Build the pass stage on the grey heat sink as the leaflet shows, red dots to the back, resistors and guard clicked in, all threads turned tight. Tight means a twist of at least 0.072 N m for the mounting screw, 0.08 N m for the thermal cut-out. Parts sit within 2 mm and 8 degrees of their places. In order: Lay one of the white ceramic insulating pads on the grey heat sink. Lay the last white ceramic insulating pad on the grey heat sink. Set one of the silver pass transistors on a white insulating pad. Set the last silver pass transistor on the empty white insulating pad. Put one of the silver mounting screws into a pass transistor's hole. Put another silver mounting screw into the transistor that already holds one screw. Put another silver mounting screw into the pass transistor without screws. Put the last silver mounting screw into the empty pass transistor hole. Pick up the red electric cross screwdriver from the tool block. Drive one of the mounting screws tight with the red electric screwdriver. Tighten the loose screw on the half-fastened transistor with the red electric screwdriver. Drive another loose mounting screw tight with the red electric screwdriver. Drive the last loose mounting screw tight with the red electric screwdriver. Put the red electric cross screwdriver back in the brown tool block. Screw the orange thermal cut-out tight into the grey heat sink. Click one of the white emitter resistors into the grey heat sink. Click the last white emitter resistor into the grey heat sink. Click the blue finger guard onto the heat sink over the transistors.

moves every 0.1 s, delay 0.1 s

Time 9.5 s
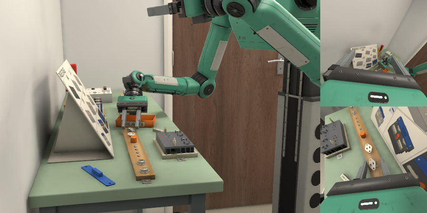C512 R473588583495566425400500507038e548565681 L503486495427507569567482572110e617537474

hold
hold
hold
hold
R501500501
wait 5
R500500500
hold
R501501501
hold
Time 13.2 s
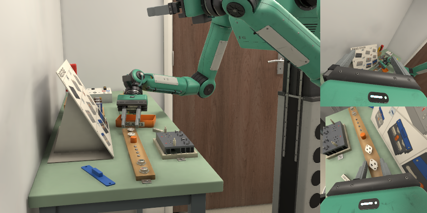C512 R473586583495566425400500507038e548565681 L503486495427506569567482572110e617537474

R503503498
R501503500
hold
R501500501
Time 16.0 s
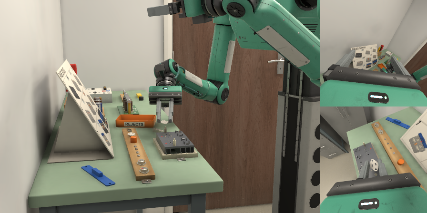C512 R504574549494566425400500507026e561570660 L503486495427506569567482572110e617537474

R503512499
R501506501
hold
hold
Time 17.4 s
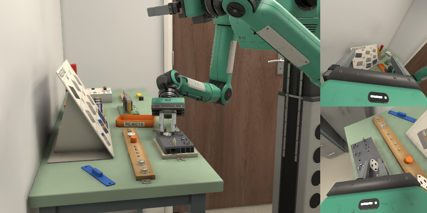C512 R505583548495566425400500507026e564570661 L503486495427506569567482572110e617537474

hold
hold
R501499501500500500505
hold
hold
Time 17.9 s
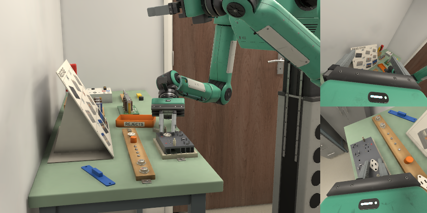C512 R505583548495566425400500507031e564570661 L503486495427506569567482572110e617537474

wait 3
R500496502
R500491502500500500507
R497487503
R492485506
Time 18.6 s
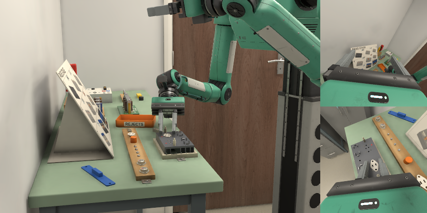C512 R505582548495566425400500507032e563570661 L503486495427506569567482572110e617537474

R479484513499500500500
R468486520e479496506
R460492524499500500500e476495508
R458497525e475495511
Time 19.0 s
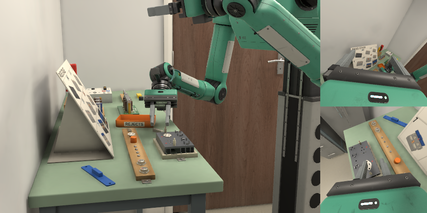C512 R497576553495565425400500507038e557569662 L503486495427506569567482572110e617537474

R459502526499501501500e476494512
R461506524e479494511
R471512519e486496508
R481515513e492498504
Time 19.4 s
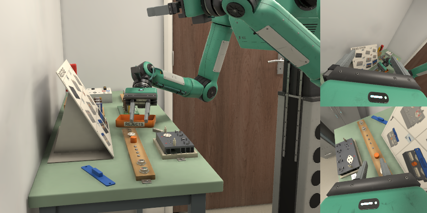C512 R480577563494565424400500508038e548566668 L503486495427506569567482572110e617537474

R492513506
R498509502
hold
R501501501
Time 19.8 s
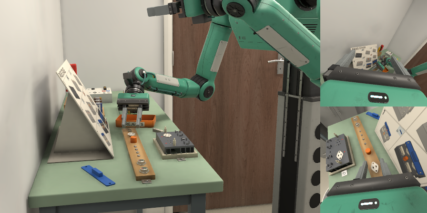C512 R474582566494565424400500508038e546566669 L503486495427506569567482572110e617537474

hold
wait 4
R501503501
R501506502499499500500
R501509502
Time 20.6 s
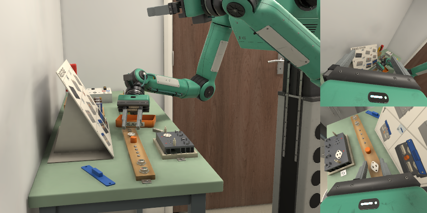C512 R475584566494565424400500508038e546566669 L503486495427506569567482572110e617537474

R500510502500499500500
R501508501
R501504501
hold
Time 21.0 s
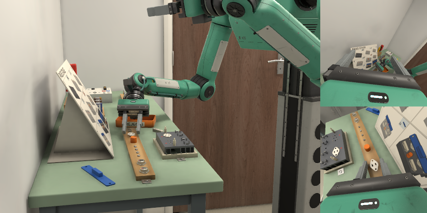C512 R475588566495564424400500506038e547566670 L503486495427506569567482572110e617537474

hold
R500499501
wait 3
R500499500
R500499500500500500486
hold
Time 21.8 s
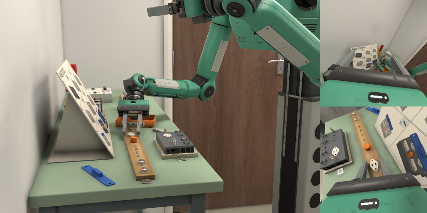C512 R475588566495564424400500506038e547566669 L503486495427506569567482572110e617537474

hold
hold
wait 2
R500496501
R501492500
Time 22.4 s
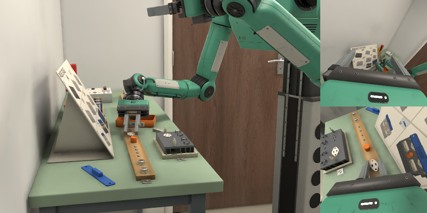C512 R474588566495564424400500506026e547566669 L503486495427506569567482572110e617537474

R504487497
R509485493
R519483482e506503486
R528484472e512504479
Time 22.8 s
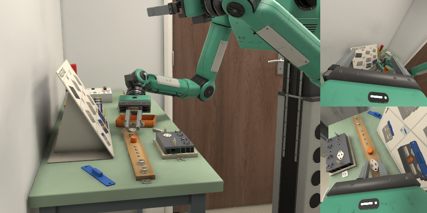C512 R477582564495565424400500507026e546566669 L503486495427507569567482572110e617537474

R534487466e514504476
R536490465e515504476
R536493464e516504474
R536494464e516503474
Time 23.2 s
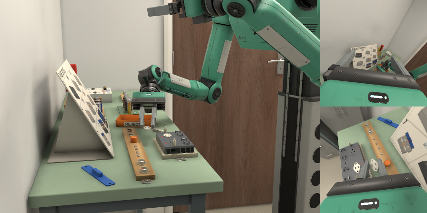C512 R491578549495564424400500507026e552568660 L503486495427506569567482572110e617537474

R536496465e517501474
R534499467e518500475
R528505474
R519509482
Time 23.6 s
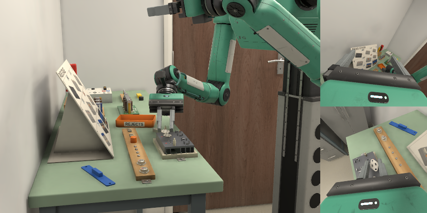C512 R505577533495564424400500507026e560569649 L503486495427506569567482572110e617537474

R509509492
R503506498
R501503502
hold
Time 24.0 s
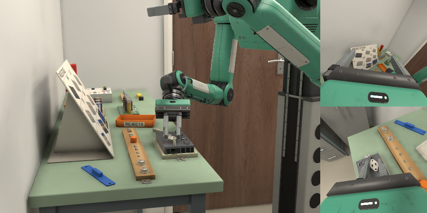C512 R508580530495564424400500507026e563569646 L503486495427506569567482572110e617537474

hold
R500499501
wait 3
R500499502
hold
R500499501
R500499501
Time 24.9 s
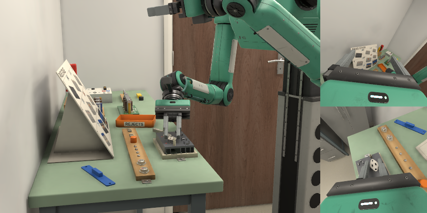C512 R508581530495564424400500507026e563569646 L503486495427506569567482572110e617537474

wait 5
R500502502
R500504502
R501505502
R501504501
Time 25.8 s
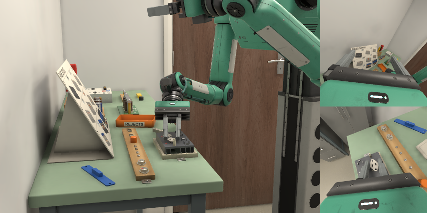C512 R508582530495564424400500507026e563569647 L503486495427506569567482572110e617537474

hold
hold
hold
R500500501500500500505
hold
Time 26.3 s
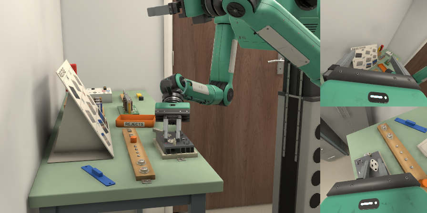C512 R508583530495564424400500507026e563569647 L503486495427506569567482572110e617537474

hold
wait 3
R501496502
R501491501500499500503
R499483498
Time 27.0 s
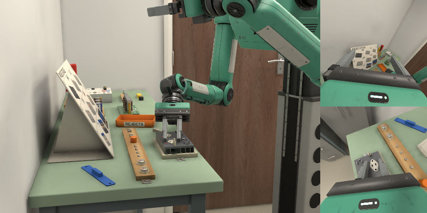C512 R508583530495564424400500507031e563569647 L503486495427506569567482572110e617537474

R497477493500498500500
R492477480500496500500e481493475
R486481466499494500500e473489464
R482490458499493500500e469485461
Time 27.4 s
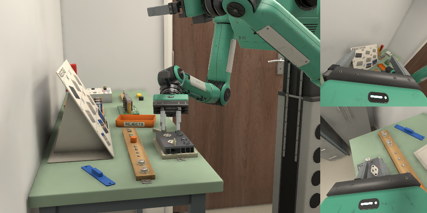C512 R506574524498564423400500502034e555566638 L503486495427506569567482572110e617537474

R481498455499493500500e460480466
R481504455499493500500e456476469
R480507456499494500500e460473467
R481510456499494500500e460469465
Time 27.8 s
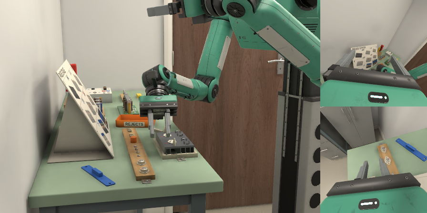C512 R498574506506564423400500493034e542560627 L503486495427506568567482572110e617537474

R482512458499494500500e466466463
R484515467500495500500
R490515476500497500500
R495513489
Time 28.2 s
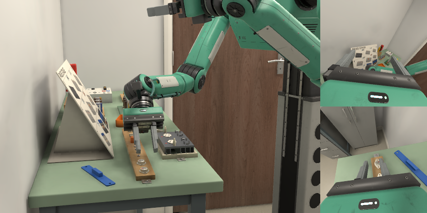C512 R490579488513563424401500484034e529546613 L503486495427506568567482572110e617537474

R499509498
R500504502
hold
hold
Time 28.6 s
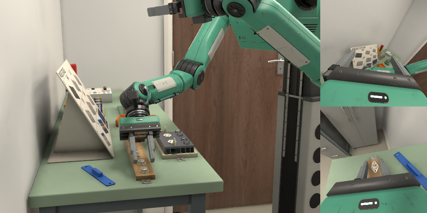C512 R489583485514563424402500483034e528543608 L503486495427506569567482572110e618537474

R501499501
R501499501
hold
hold
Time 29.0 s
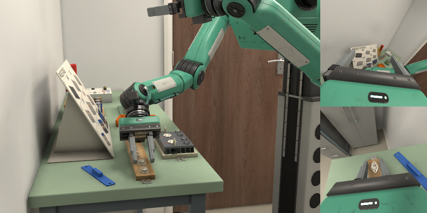C512 R489584485513563424401500483034e528543608 L503486495427506569567482572110e617537474

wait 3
R501501501
R501504501
R501506501
R501507502
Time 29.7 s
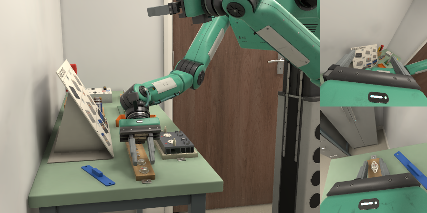C512 R489585485513563424401500483034e528543608 L503486495427506569567482572110e617537474

R501506502
R501504502
hold
R500500501
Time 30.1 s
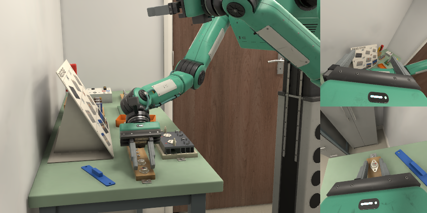C512 R489588485514563424401500483034e528543608 L503486495427506569567482572110e617537474

R500499501500499500482
hold
R501499502
hold
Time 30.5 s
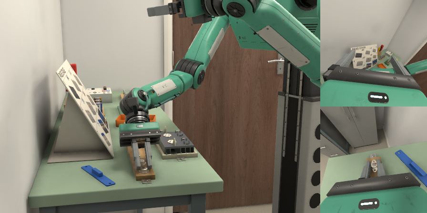C512 R489588485514563424402500482018e528542607 L503486495427506569567482572110e617537474

hold
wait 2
R500491502
R501483503
R503476508
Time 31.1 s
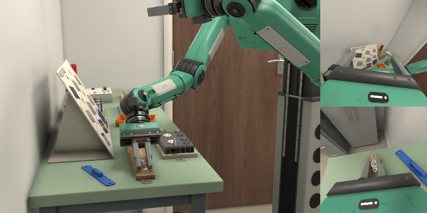C512 R489587485514563424402500482018e528543608 L503486495427506569567482572110e617537474

R507475516e504512516
R512473529
R517474539
R519476544
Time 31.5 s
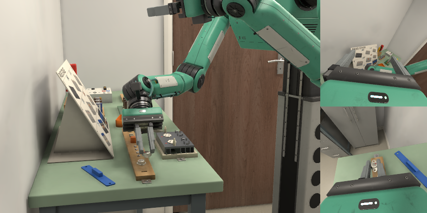C512 R492577491514563424402500482018e529549616 L503486495428506569567482572110e617537474

R520478546499500500500
R520482547e511519539
R521487548e513517538
R520496546e514515539
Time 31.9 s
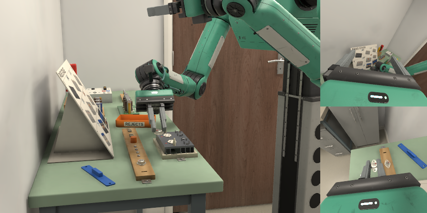C512 R500568511513563423401500483018e533558633 L503486495428506569567482572110e617537474

R519506544e515513539
R514519533e514510531
R508527520e512507521
R504525509
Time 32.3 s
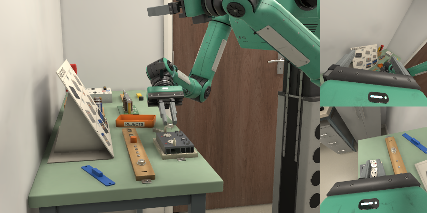C512 R508570528513563423402500483018e540564650 L503486495427506569567482572110e617537474

R502517504
R501508502
hold
hold
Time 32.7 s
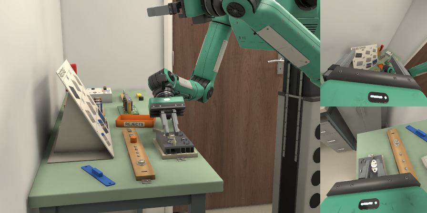C512 R509578530514563423402500482018e543565653 L503486495427506569567482572110e617537474

R500499501
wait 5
R501500502
R502502502
R501503502
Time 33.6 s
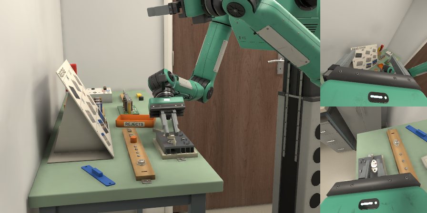C512 R509579530514563423402500482018e543565653 L503486495427506569567482572110e617537474

R501503501
R500502501
R501502501
R500503502
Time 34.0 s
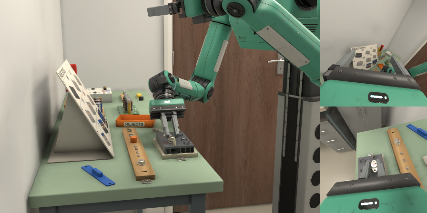C512 R509580530514563423402500482018e543565653 L503486495427506569567482572110e617537474

R500503502
R500502501
R501501501
hold
